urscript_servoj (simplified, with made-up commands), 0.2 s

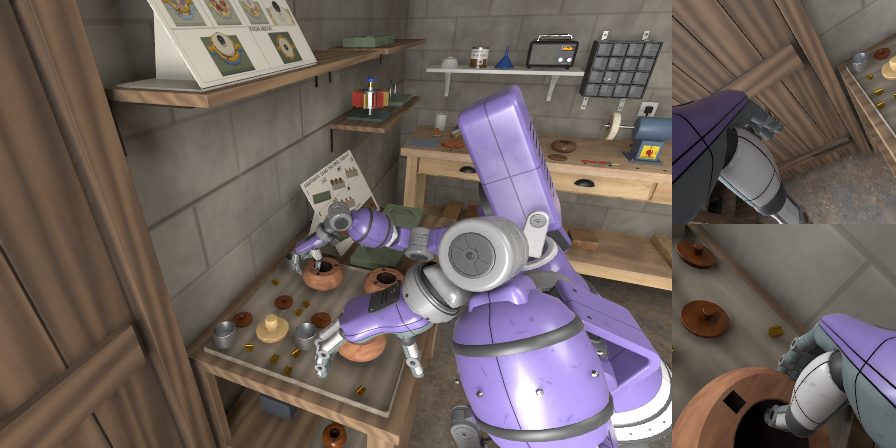R joints 80 32 -27 88 36 -84 17, 647 -229 891, 0 0 -100, 100 9 0, 29, tips 15 23 124, 23 67 125, 7 68 125, -10 41 58. L joints 143 80 -52 114 97 -112 35, 370 350 1202, 0 0 -100, -100 0 0, 96, tips 15 12 123, 21 -106 124, 4 -106 125, -13 -107 122. Torso joints 360. Base. Camera 336 680 1592, 20 -85 -49, -98 -22 -2
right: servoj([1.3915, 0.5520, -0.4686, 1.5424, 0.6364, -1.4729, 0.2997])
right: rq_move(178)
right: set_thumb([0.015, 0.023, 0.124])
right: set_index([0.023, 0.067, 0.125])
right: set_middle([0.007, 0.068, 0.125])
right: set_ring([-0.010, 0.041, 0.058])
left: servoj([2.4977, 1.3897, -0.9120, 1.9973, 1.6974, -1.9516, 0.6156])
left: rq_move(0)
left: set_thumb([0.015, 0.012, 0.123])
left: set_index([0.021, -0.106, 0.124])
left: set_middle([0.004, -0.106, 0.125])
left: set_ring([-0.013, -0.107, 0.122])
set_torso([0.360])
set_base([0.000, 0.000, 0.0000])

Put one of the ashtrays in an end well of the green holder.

right: servoj([1.4189, 0.5611, -0.4575, 1.5681, 0.6491, -1.5238, 0.3118])
right: rq_move(218)
right: set_thumb([0.020, 0.064, 0.106])
right: set_index([0.021, 0.045, 0.117])
right: set_middle([0.005, 0.048, 0.116])
right: set_ring([-0.010, 0.042, 0.056])
left: servoj([2.4981, 1.3908, -0.9116, 1.9983, 1.6984, -1.9518, 0.6158])
